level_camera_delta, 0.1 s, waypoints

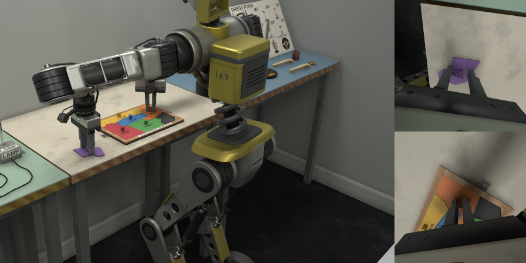R -145 742 1669, 0 100 0, 100 0 0, 11. L -320 747 1355, 0 100 0, -64 0 76, 37. Base. Camera 767, 2 45 89, 100 -4 0

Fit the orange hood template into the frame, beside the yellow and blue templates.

R500500501500500499526 L500500500500501501463 B500500500
